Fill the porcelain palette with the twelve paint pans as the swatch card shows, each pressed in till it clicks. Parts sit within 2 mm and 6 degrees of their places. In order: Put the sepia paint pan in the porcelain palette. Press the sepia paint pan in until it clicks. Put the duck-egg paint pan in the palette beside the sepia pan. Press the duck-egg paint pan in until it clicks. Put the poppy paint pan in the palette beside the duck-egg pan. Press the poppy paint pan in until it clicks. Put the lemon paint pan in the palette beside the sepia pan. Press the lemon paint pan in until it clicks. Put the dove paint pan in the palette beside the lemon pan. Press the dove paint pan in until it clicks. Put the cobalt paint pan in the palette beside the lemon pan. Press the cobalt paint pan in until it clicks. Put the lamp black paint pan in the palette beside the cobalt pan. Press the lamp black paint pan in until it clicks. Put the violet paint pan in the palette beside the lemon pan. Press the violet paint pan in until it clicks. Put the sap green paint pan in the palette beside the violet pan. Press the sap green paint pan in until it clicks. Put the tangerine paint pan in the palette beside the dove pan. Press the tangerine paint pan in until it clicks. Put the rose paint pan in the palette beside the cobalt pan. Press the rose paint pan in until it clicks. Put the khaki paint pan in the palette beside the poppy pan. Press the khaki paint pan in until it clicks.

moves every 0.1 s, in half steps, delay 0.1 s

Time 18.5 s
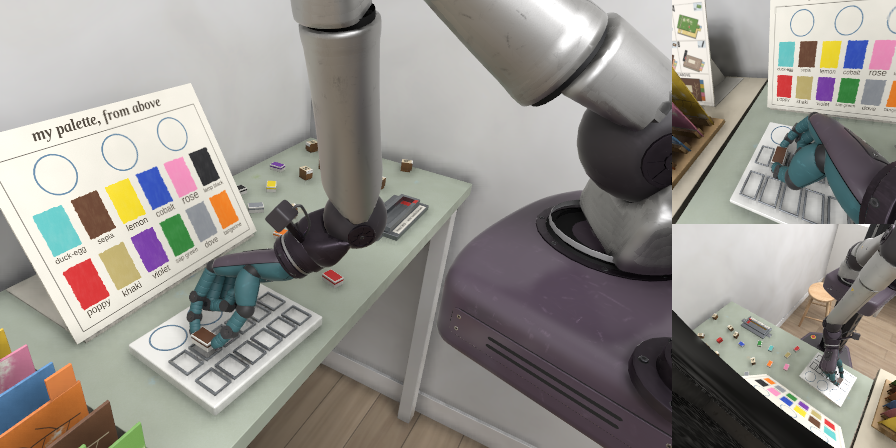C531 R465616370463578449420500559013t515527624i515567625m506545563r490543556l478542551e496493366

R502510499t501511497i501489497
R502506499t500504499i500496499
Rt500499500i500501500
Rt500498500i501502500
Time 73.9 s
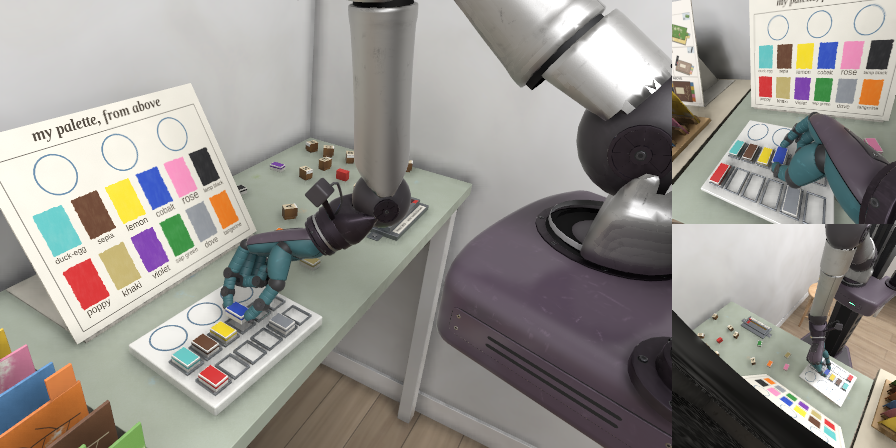C531 R474614382462575446418500558012t515528624i515567625m507544563r490542557l478542552e510491397

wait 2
R504506501
R506514500
R504518501
R504514501t501513497i502487497m500501500r500501499
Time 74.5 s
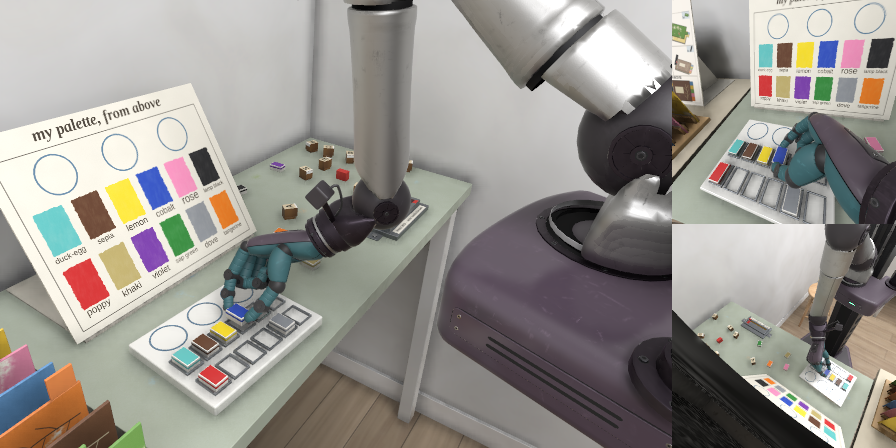C531 R474616382462575446418500558012t515528624i515567625m507544563r490542557l478542552e509493397

R502508501t500504499i500496499m500501500
R501502502t500499500i500501500m500499500r500499500
Rt500497500i500503500m500499500r500499500
Rt500497500i500503500
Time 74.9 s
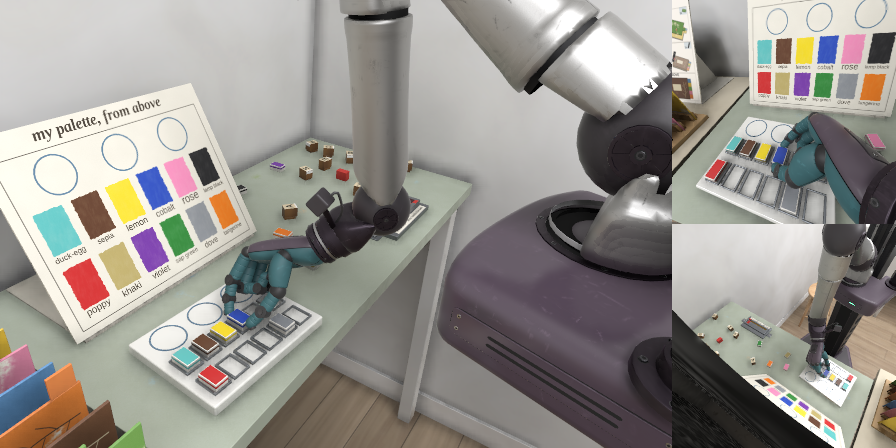C531 R474617382462575446418500558015t515526625i515569625m507544563r490542556l478542551e508494398

hold
Ri500501500
Ri500499500
R502496499i500499500
R502480499497500497500
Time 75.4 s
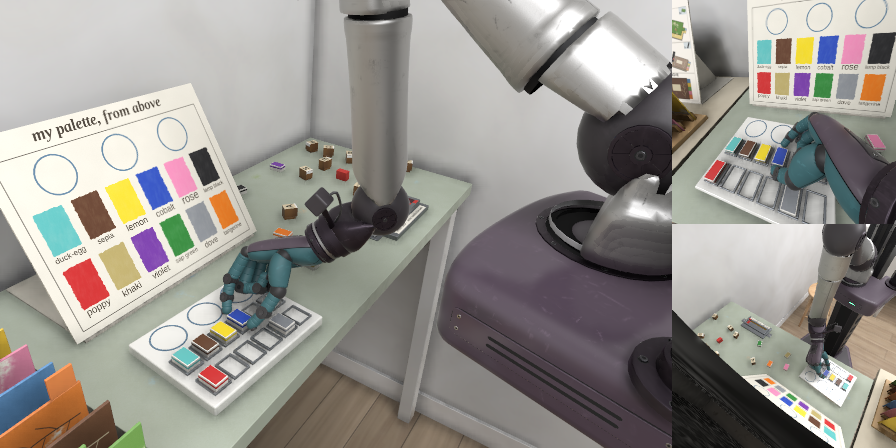C531 R474617382462575447418500558018t515524624i515570625m507544563r490542556l478542551e508494398

R506464498493500491500
R522464488490500486500t500499500i500501500m500500504r500499502l501498502
R537480477486500481500m500500506r500499506l501498503
R533502478489500484500m500500506r500500505l501497504
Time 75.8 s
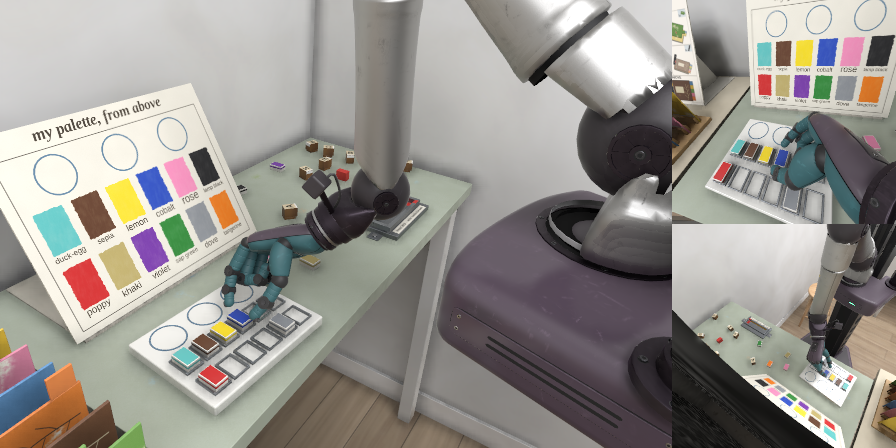C531 R476613381467575443419508558019t515523624i515571625m507544566r490541559l479540553e513486396

R520518488t500499500m499500506r500500503l500499505
R509526495m499500505r500500502
R506526498m500500502r500500502l500501503
R507530496m500500502r500500502l501500502
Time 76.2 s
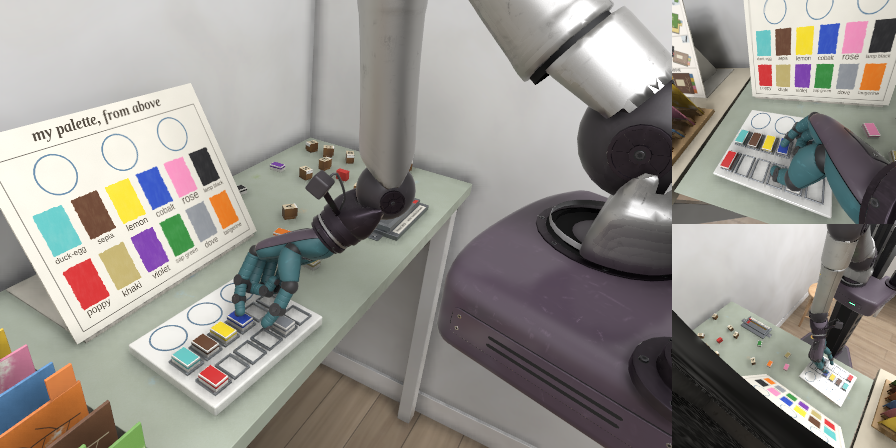C531 R478615380469575441419512558018t515523624i516569625m506544572r490541563l478539558e512488397

R509534493i498503501r500500502e477536506
R508534492i497504501r500500502
R510526491i497506502m500500501
R508500492i495507502
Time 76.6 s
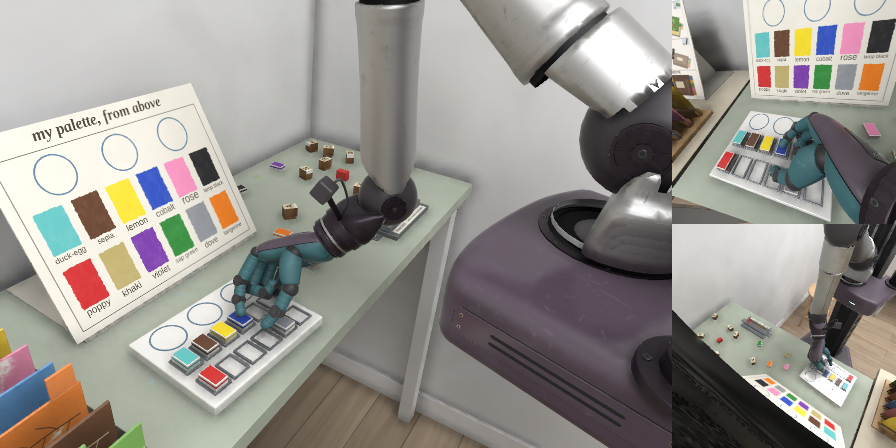C531 R478616380467574442419509558017t515522624i518567624m506543574r490541565l479539559e511490398

R506476492i494509503
R502472493i494508502
Ri496506501
Ri500499499
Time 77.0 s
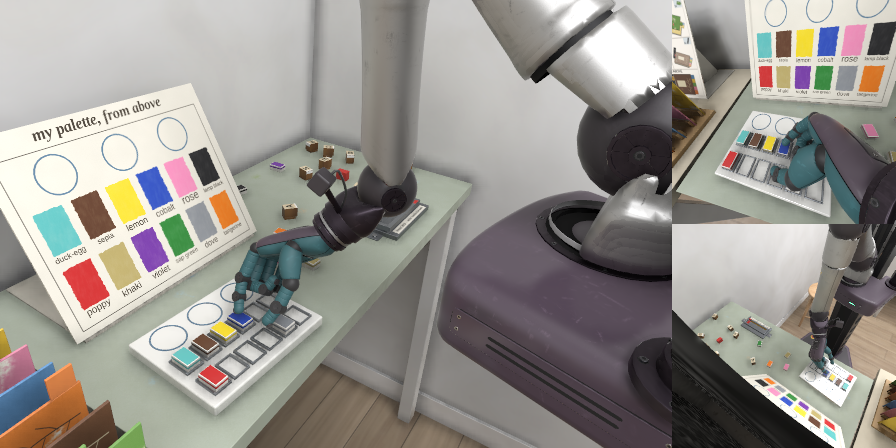C531 R479613379470575441419512558022t515522624i513576627m506543574r490541565l479539559e514485395

Ri501496499r500500501
hold
Ri501498500
R501488504t500501500i500498500
R503470510501502502500i500498500
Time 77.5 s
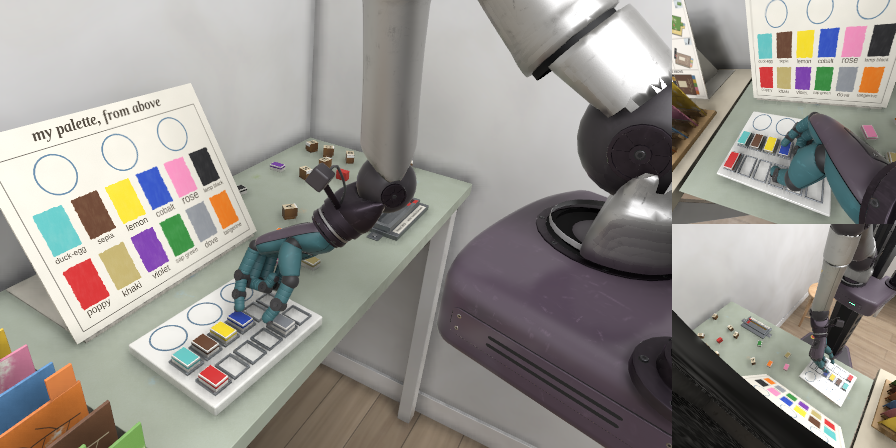C531 R479612379470575441419513557020t515522624i515572626m506543574r490541566l479539559e514484395

R502450531501504502500
R505440563501508504500
R501440601502510506500e560454506
R501452631504510505500
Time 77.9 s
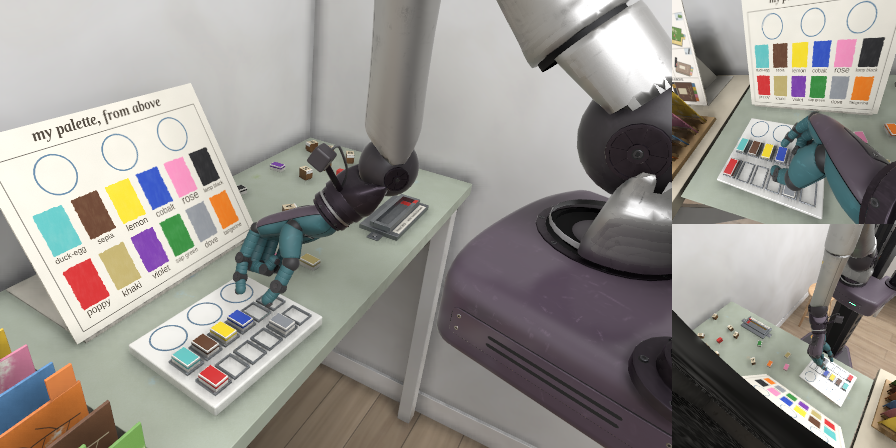C531 R478606384468575442420512559019t515523624i515571626m506543574r490541566l479539559e520478394

R497464646504510505500
R492476653504508505500
R491482656504508505500
R489488656
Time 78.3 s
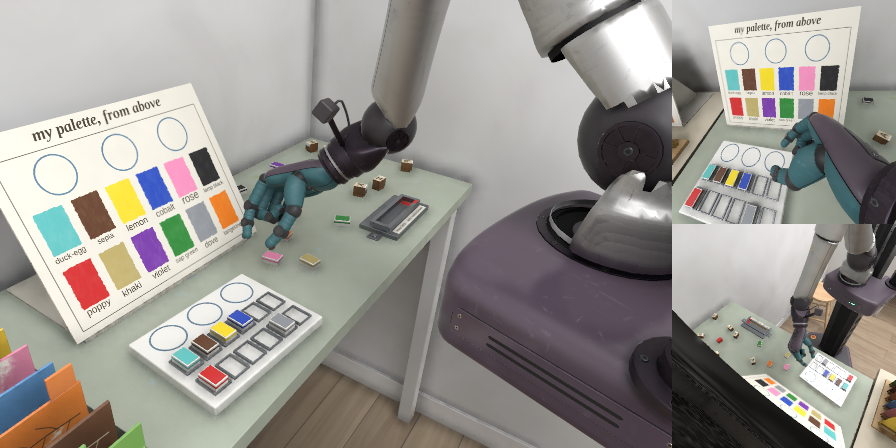C531 R477598410462575445424508564019t515523624i515571626m506543574r490541566l479539559e529476401

R487492655503506503500
R485496651503506503500
R484500639504504505500
R486502624
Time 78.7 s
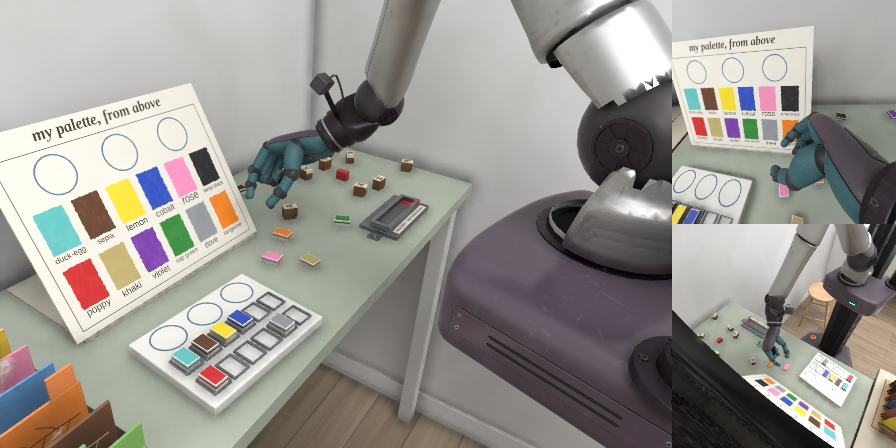C531 R474597434459575447425506566019t515523624i515571626m506543574r490541566l479539559e530481407

R486504608501504504500
R485504597501504504500
R485506595
R483510598503502503500
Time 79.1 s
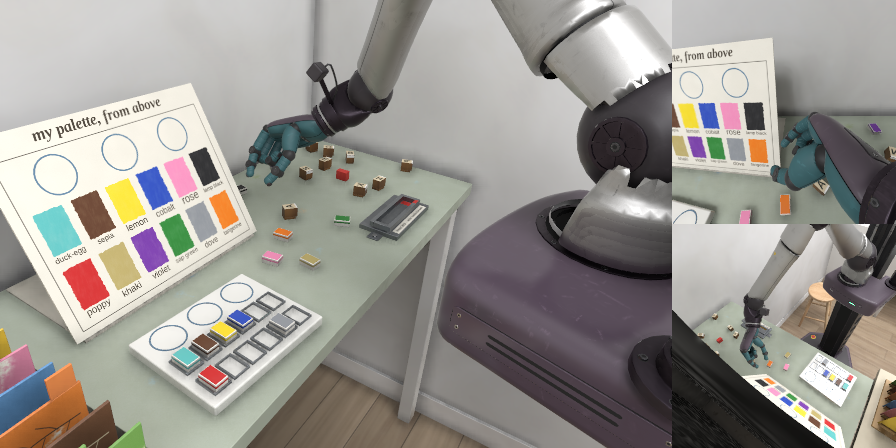C531 R471598456457574449426504568019t515523624i515571626m506543574r490541566l479539559e529491416

R479516599
R477522598503502503500
R475530592503502503500
R473538582
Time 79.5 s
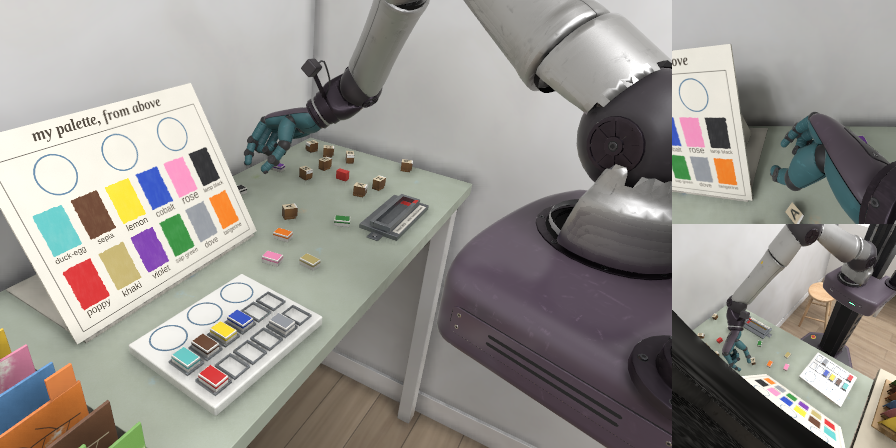C531 R468601471456574449427502568019t515523624i515571626m506543574r490541566l479539559e528500421

R472546570
R469554554502502501500
R471558537
R474556520
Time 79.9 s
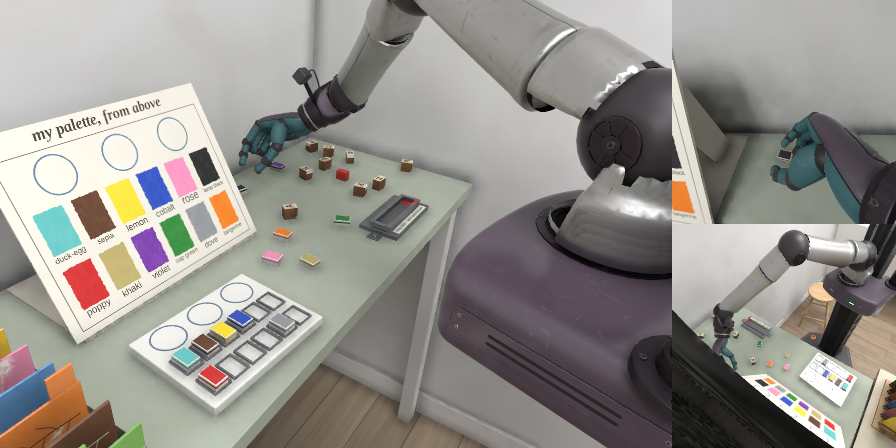C531 R463608484455574450427501568019t515523624i515571626m506543574r490541566l479539559e527515427

R482544509
R490526501501500502500
R496510499
hold
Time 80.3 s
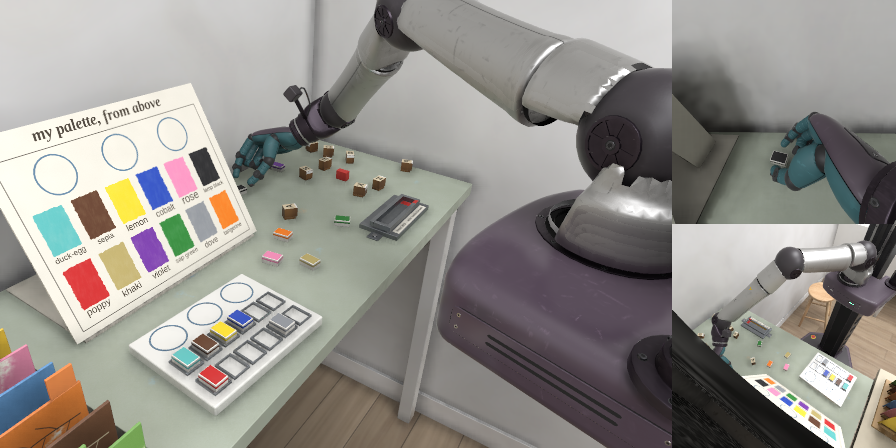C531 R459617487454574451427500568019t515523624i515571626m506543574r490541566l479539559e526526429

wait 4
R501498498
hold
hold
R493512496t501503499i501495499
R486524495t501508498i501491498m500500498r500500498l500501499
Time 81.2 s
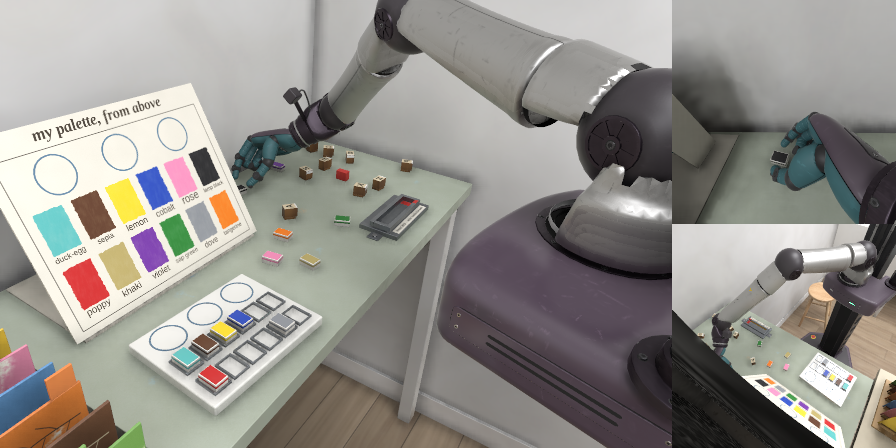C531 R459617486454574451427500568018t515524624i515570626m506543574r490541566l479539559e526526429

R486530495t500502500i500497500m500500501r500499500l500501500
R493524498t500505499i500495499m500500499r500500499l500500499
R499514498t500500501i500498501m500500501r500500501l500500501
R502508499t500502501
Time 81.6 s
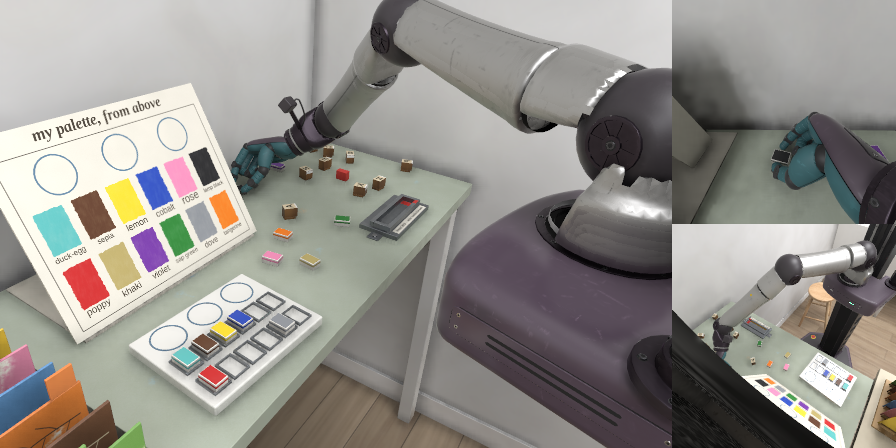C531 R457621486454574450427500568010t515528623i515564625m506543573r490540565l479539559e525530429

Rt500501501i500498501
R502498499t500504500
R501484498t500504499i500495499
R503470497501502502500t500510497i501489496m500500498r500500498l500500498
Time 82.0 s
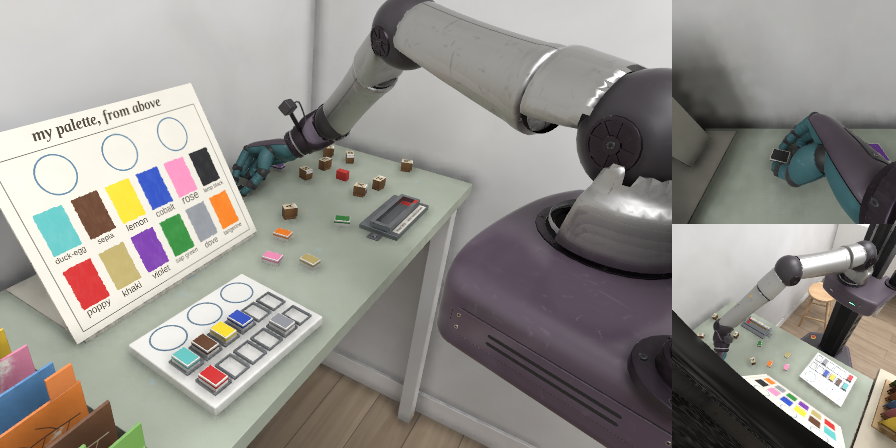C531 R457622486454574451427500568008t515530624i516563626m506543574r490540566l479539560e525531429

R504454493501506502500t501515495i503483494m500500497r500500497
R508446490499510504500t502516495m500500497l501500497
R508444485499516504500t502516495i503484494m500500497r500500497
R513446480500518506500m500500497r500500497l501501498
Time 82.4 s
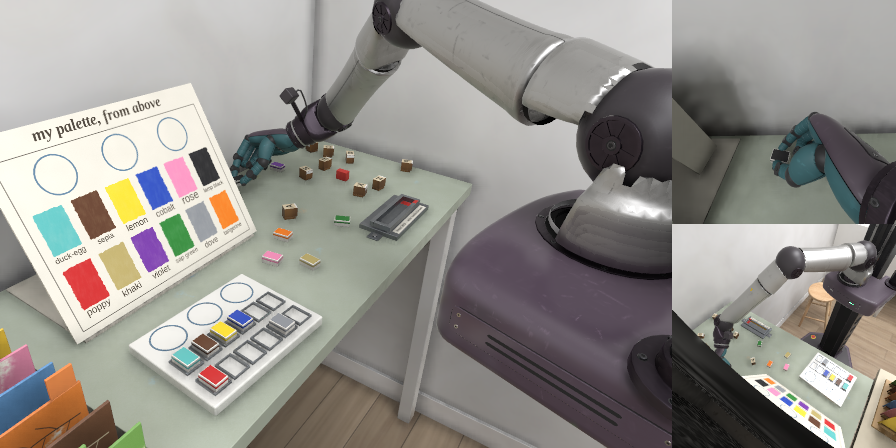C531 R457614485450573453431499572005t515531624i516561625m506543571r490540563l479539557e525521428

R515452471500522506500m500500497l501500498
R517456464498526507500m500500497r500500497l500500498
R519464457498528507500
R522468452498528507500m500500497r500501497l500500498
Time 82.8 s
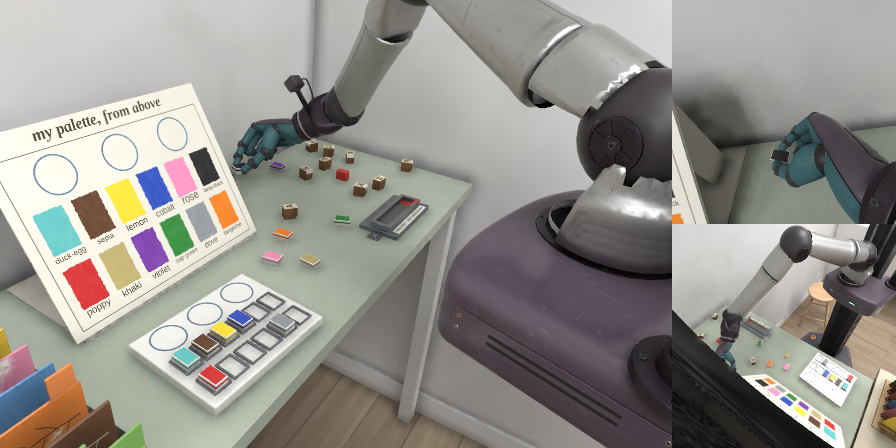C531 R459606480441570461442497582005t515531624i516560625m507544567r490540560l479540554e527507424

R523474448500526506500
R523478448500524506500t502516495m500500497r500501498l500501498
R521484449500522506500
R522486451499522504500
